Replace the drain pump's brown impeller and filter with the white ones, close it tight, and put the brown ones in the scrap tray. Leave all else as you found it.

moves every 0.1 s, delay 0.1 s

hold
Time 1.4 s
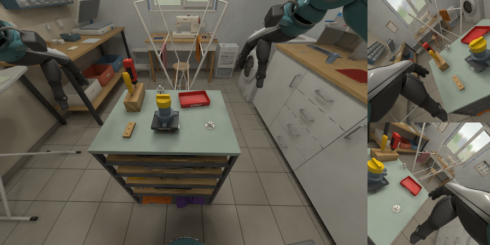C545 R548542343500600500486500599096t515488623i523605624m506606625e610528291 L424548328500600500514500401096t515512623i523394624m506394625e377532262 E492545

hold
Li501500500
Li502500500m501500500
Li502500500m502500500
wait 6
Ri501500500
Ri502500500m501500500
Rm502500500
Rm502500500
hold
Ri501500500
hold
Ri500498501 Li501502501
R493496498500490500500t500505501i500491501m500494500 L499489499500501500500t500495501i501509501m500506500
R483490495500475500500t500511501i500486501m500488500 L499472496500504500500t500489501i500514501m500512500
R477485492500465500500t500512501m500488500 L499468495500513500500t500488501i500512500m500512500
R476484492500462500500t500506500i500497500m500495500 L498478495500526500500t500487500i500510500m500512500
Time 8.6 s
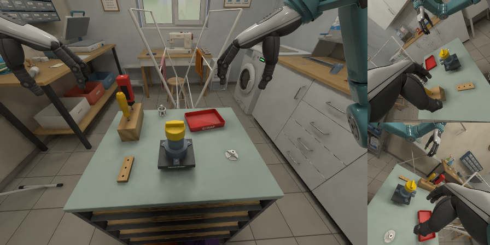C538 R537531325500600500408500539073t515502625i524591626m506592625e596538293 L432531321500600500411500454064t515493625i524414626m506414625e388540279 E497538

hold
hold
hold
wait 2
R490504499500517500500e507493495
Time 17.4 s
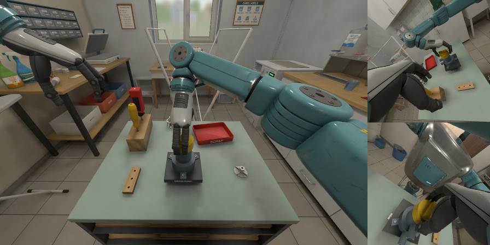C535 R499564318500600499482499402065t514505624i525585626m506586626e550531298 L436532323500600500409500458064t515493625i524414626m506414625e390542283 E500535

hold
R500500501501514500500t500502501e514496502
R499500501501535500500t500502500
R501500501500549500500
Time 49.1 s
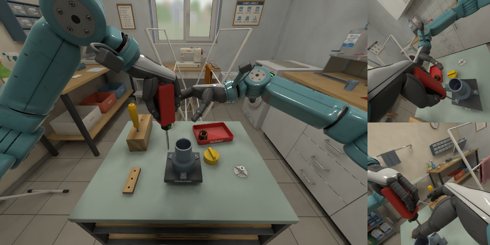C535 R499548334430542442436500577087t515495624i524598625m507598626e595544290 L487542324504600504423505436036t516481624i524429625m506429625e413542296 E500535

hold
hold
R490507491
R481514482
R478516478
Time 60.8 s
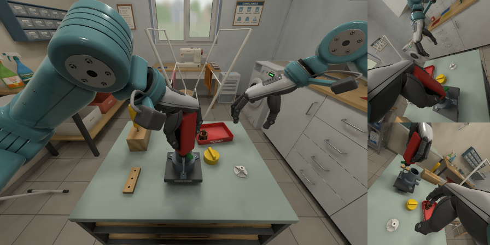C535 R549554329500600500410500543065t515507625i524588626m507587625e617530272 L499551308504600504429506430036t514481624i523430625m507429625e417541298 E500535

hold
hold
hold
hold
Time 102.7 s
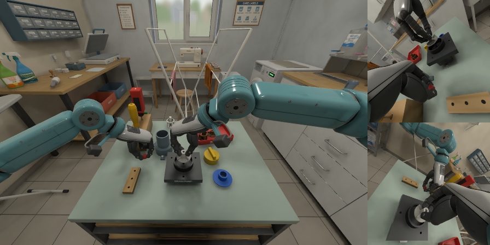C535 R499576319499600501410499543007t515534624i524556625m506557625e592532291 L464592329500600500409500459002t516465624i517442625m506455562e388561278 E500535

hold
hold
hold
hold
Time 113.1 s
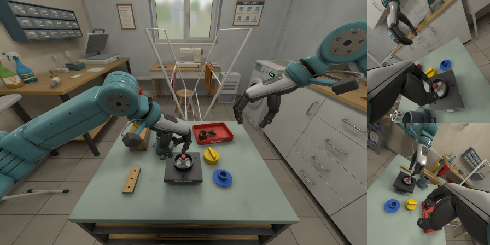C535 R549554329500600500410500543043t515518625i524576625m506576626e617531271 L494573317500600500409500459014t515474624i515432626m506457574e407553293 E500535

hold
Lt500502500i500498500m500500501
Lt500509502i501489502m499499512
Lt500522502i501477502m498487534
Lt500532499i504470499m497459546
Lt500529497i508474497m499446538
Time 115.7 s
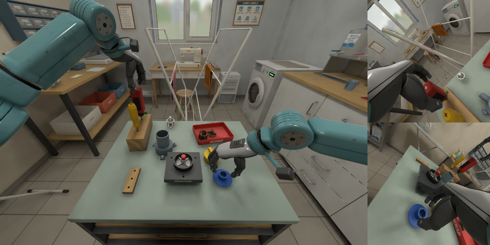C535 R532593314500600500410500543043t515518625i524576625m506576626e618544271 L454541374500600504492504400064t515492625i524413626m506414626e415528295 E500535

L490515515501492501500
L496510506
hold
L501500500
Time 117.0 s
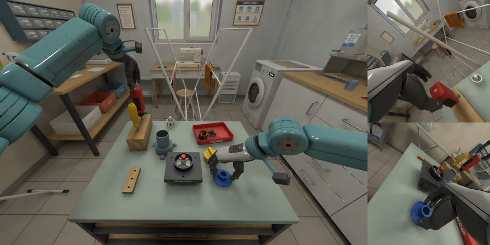C535 R533598314500600500410500543038t515520625i524573625m506573626e618546271 L450544381499600505505505400064t515493625i524413626m506414626e419527296 E500535

Rt500504500i500495500m500494500
Rt500505500i500495500m500494500
Rt500505500i500495500m500494500
Rt499500500i500495500m500499499
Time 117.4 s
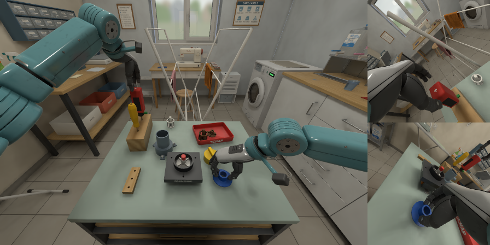C535 R532598314500600500410500543026t515525625i524567625m506566626e618546271 L450543381499600505505505400064t515493625i524413626m506414626e419527296 E500535

Ri500497500
Rt500506498i499499499m500497498
Rt501512498i499498499m500494499
Rt501511498m500495499
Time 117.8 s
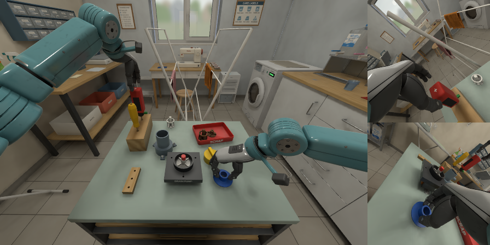C535 R532598314500600500410500543025t515525625i524564626m506565625e618546271 L450543381499600505505505400064t515493625i524413626m506414626e419527296 E500535

Rt501509498
Rm500495498
Ri499496499
hold
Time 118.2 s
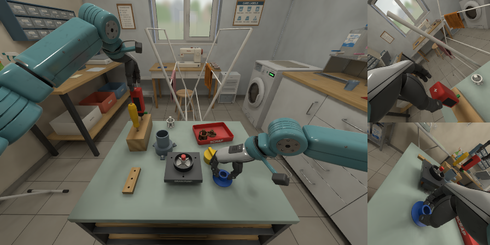C535 R532598314500600500410500543023t516527624i524565625m506564626e618546271 L450543381499600505505505400064t515493625i524413626m506414626e419527296 E500535

hold
R499478500m500495498e499487501
R496457501t500509498e498478503
R483451502
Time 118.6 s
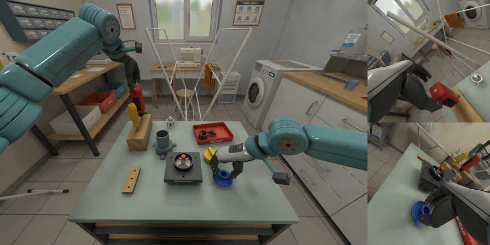C535 R532595314500600500410500543023t516527624i524565625m506564625e618544271 L450544381499600505505505400064t515493625i524413626m506414626e419527296 E500535

R469457504
R457464506
R451471506
R449474506e456479529
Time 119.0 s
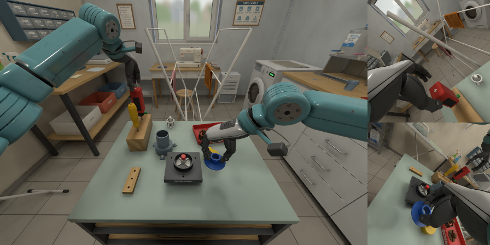C535 R521576316500600500410500543023t516527624i524565625m506564625e609535280 L450544381499600505505505400064t515493625i524413626m506414626e419527296 E500535

R451478506500500500500e457480524
R464496505t499510498m500494498
R479513503t499511498i500495499
R492514501
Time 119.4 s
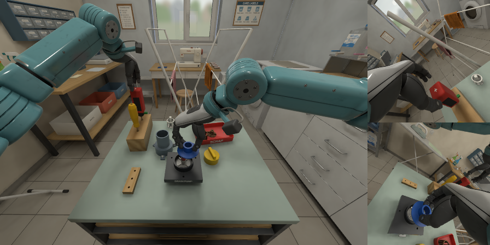C535 R501569319501600500410501543023t516527624i524565625m506564625e593529290 L450544381499600505505505400064t515493625i524413626m506414626e420528296 E500535

Rt500511497
R500501500m500493498
hold
hold
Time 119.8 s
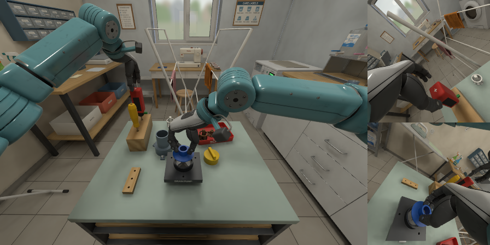C535 R499572319500600500410500543022t515527624i524565625m506564626e591530291 L450544381499600505505505400064t515493625i524413626m506414626e419527296 E500535

hold
hold
R500502500
R500505500
R500506500501500500500
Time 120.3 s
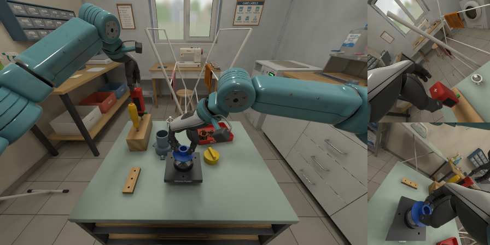C535 R499572319500600500410500543022t515527624i524565625m506564626e591531291 L450544381499600505505505400064t515493625i524413626m506414626e419527296 E500535

R500506500
R500505500501500501500
R500505500501500501500
R500505500
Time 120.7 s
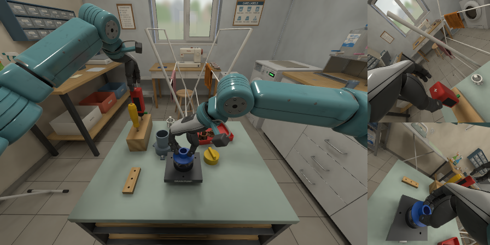C535 R499575319500600501410499543022t515527624i524565625m506564626e591532291 L450544381499600505505505400064t515493625i524413626m506414626e419528296 E500535

R500506501501500500500
R500506501
R500506500501500500500
R500507500
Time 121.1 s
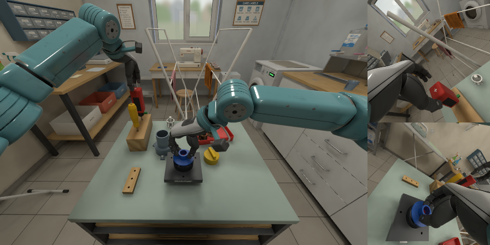C535 R499577319499600502410498543022t515527624i524565625m506564626e592534291 L450544381499600505505505400064t515493625i524413626m506414626e419528296 E500535

R500508500t501511498m500493497
R500506500
hold
hold
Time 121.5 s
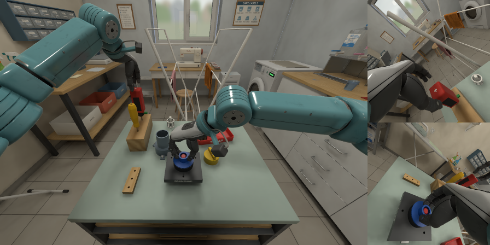C535 R499580319499600503410498543022t516527625i524564625m507564625e592535292 L450544381499600505505505400064t515493625i524413626m506414626e419528296 E500535

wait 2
Rt500506499i499498500m500496499
Rt499500500i500499500m500499500
Rt500499500i500501500m500501500
Rt500499500i500502500m500502500
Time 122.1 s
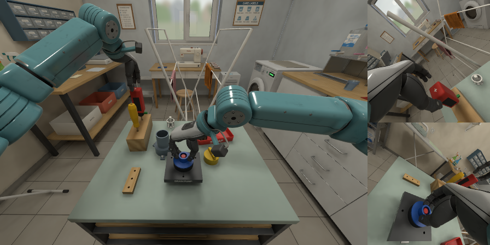C535 R499580320499600503410498543024t515525625i524565626m507564626e592535292 L450544381499600505505505400064t515493625i524413626m506414626e419528296 E500535

Rt500498500i500503500m500503500
Rt500498500i500503500m500503500
Rt500493500i500508500m500509500
Ri500508500m500509500
hold
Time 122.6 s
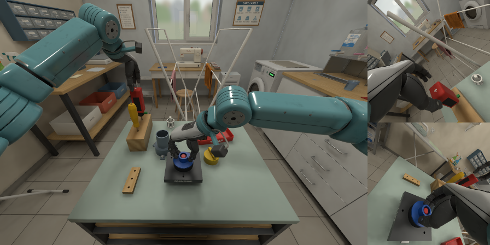C535 R499580319499600503410498543032t515522625i524570626m507569626e592535292 L450544381499600505505505400064t515493625i524413626m506414626e419528296 E500535

Ri499503500
hold
hold
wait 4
R500486500t500496500i500504500m500504500
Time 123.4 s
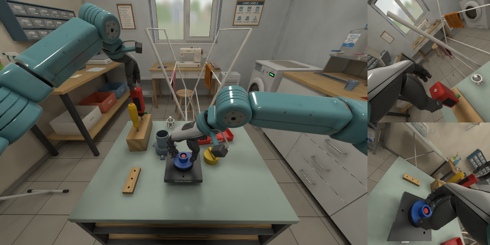C535 R499580319499600503410498543043t515517625i523576626m507576626e592535292 L450544381499600505505505400064t515493625i524413626m506414626e419528296 E500535

R498474503t500491500i500510500m500510500
R488478517t500490500i500511500m500511500e484486505
R477489532499500500500t500492499m500507499
R471496539498500500500
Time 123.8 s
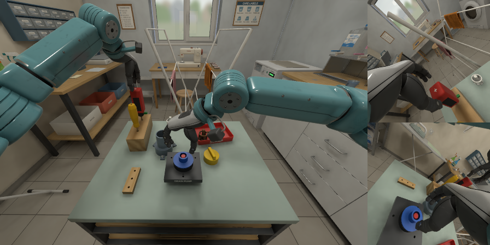C535 R496573325499600503410498543062t515509625i524586626m507586626e589531293 L450543381499600506505506400064t515493625i524413626m506414626e419528297 E500535

R470499540
R471499540499500500500
R473501539
R478511530500500499500
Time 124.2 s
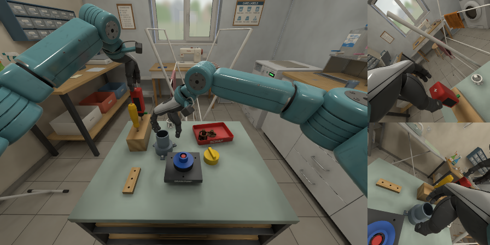C535 R483572341499600500410500543066t515506624i524588626m507587625e571533298 L450544381499600505505505400064t515493625i524413626m506414626e419528296 E500535

R486520520
R494516510
hold
hold
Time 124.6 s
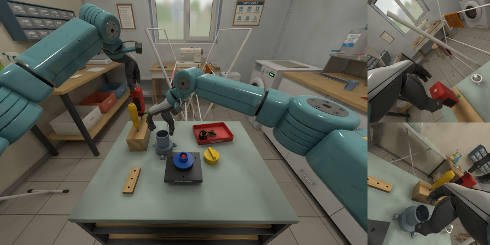C535 R478577349500600500410501543066t515506624i524588626m507587625e559537299 L450544381499600505505505400064t515493625i524413626m506414626e419528296 E500535

R500500500
hold
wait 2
R500508500
R500516501
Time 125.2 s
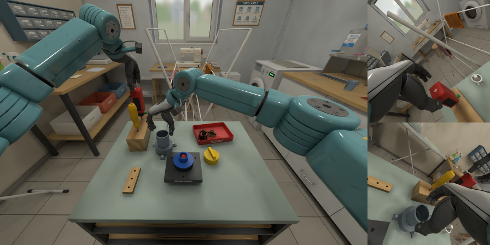C535 R478577349500600500410500543066t515506624i524588626m507587625e559537299 L450544381499600505505505400064t515493625i524413626m506414626e419528296 E500535

R500520501e501507501
R499518501
R499511500
hold
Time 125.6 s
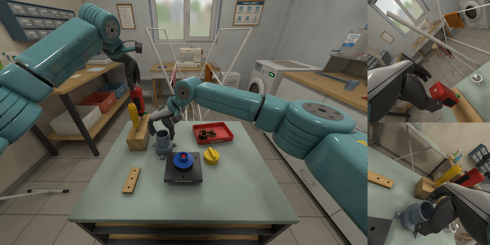C535 R478584349500600500410500543066t515506624i524588626m507587625e559539300 L450543381499600505505505400064t515493625i524413626m506414626e419527296 E500535

hold
Rt500505500i500499499m500497500
Rt500507500i500497499m500495500
Ri500496500
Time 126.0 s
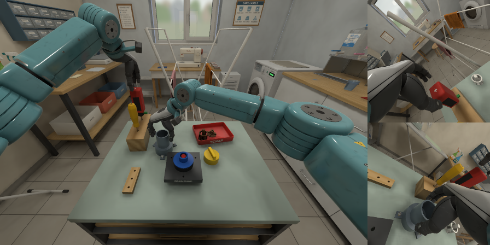C535 R478585349500600500410500543063t515508624i523587625m507586625e559540300 L450543381499600505505505400064t515493625i524413626m506414626e419527296 E500535

Rt500505500i500494500m500495500
Rt500505500i500494500m500495500
Ri500495500m500495500
Rt500504500i500495500m500495500
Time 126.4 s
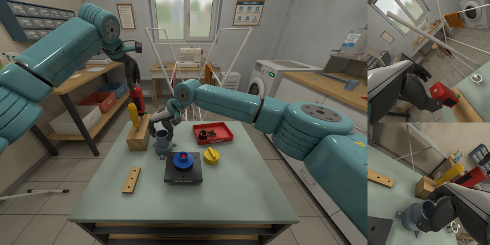C535 R478585349500600500410500543050t515515624i523580625m507579625e559540300 L450543381499600505505505400064t515493625i524413626m506414626e419527296 E500535

Rt500499500i500495500m499500500
Ri500495500m500501500
Rt500505500i500499500m500498500
Rt501515499i500497500m500493499
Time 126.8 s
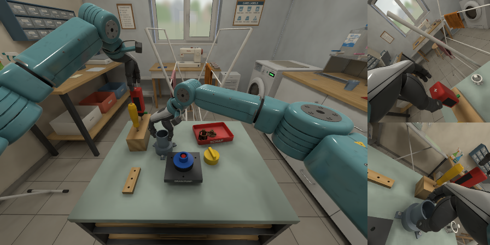C535 R478585349500600500410500543049t515513624i524576625m506579625e559540300 L450543381499600505505505400064t515493625i524413626m506414626e419527296 E500535

Rt501522496i499493499m500490498
Rt501521496i499491499m500490498
Rt501522495i499488498m500488497
Rt501521496
hold
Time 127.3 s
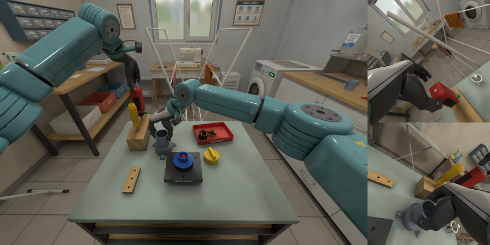C535 R478585349500600500410500543044t515518624i524577625m507577625e559540300 L450543381499600505505505400064t515493625i524413626m506414626e419527296 E500535

hold
R500484500
R501467500
R501455498
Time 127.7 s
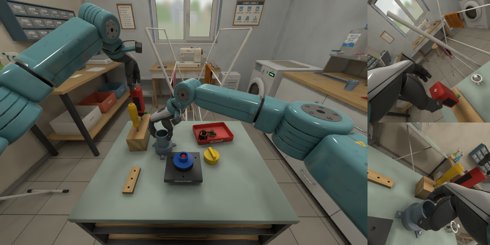C535 R478583349500600500410500543044t515517624i524576625m507577625e559539299 L450543381499600505505505400064t515493625i524413626m506414626e419527296 E500535

R503453495
R510457486e513475496
R518465475e529477494
R525476467500501500500e539484493
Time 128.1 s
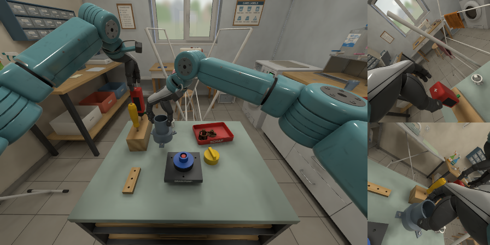C535 R480564346500600500410500543044t515517624i524576625m507577625e561529298 L450543381499600505505505400064t515493625i524413626m506414626e420527296 E500535

R527484462e542488491
R528489460499501500500
R528493461
R525501466
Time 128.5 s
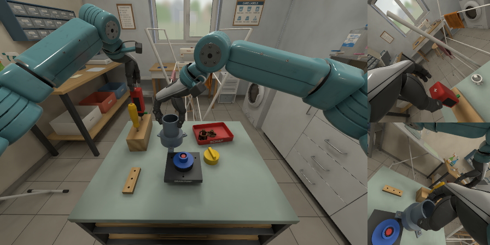C535 R491556331500600501410500544044t515517624i524576625m507577625e578523294 L450544381499600505505505400064t515493625i524413626m506414626e419528296 E500535

R519510473
R510518485
R503521495
R500514499
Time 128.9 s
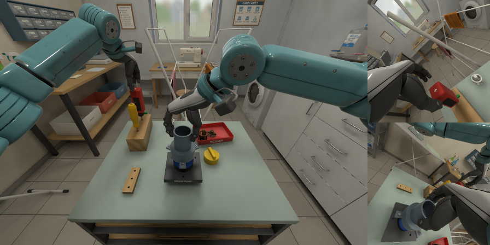C535 R499560319500600500410500544044t515517624i524576625m507577625e589525291 L450544381499600505505505400064t515493625i524413626m506414626e419528296 E500535

R500505500
Rt503522495
hold
R500500500
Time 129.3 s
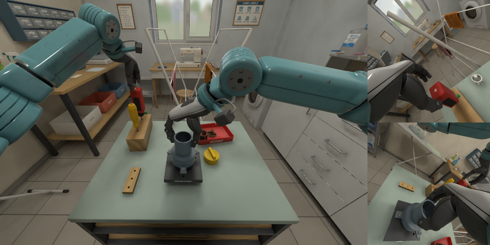C535 R499563319500600500410500544044t515517624i524576625m507577625e590527291 L450544381499600505505505400064t515493625i524413626m506414626e419528296 E500535

hold
hold
hold
R500502501
R500505501501500500500e501498499
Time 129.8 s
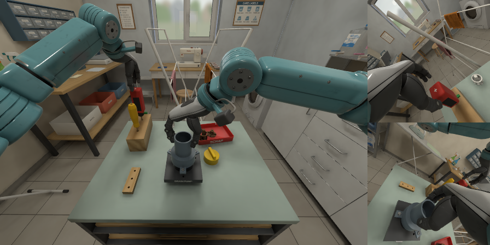C535 R499563319500600500410500544044t517517624i524576625m507577625e590527291 L450544381499600505505505400064t515493625i524413626m506414626e419528296 E500535

R500507501
R500507500t501521495
R500509500
R501508500
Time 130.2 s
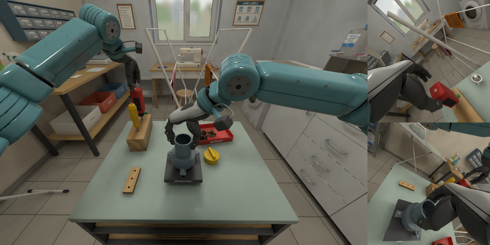C535 R499566319500600501410500544044t517517624i524576625m507577625e590528291 L450544381499600505505505400064t515493625i524413626m506414626e419528296 E500535

hold
R500501499
hold
hold
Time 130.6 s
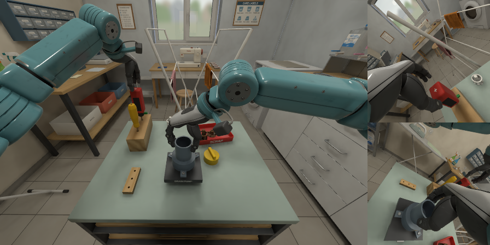C535 R499568319500600501410500544044t516517624i524576625m507577625e591529291 L450544381499600505505505400064t515493625i524413626m506414626e419528296 E500535

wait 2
R499500499
R499501499
R499502500t500522496
R500502500
R500502500
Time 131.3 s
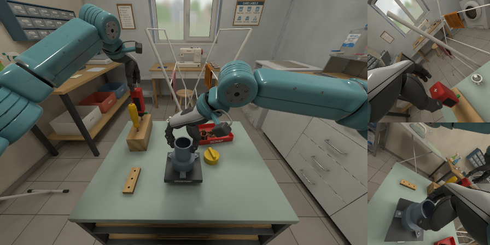C535 R499569319500600501410500544044t516517624i524576625m507577625e590529291 L450544381499600505505505400064t515493625i524413626m506414626e419528296 E500535

R501503500
R501504501
R500503501
hold
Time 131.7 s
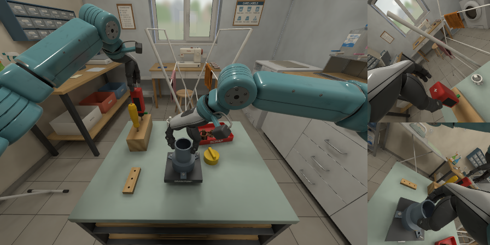C535 R499570319500600501410500544044t515517624i524576625m507577625e591530291 L450544381499600505505505400064t515493625i524413626m506414626e419528296 E500535

hold
hold
hold
hold
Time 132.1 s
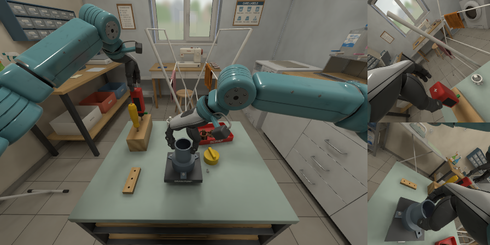C535 R499571319500600501410500544044t515517624i524576625m507577625e591530291 L450544381499600505505505400064t515493625i524413626m506414626e419528296 E500535

hold
hold
hold
hold
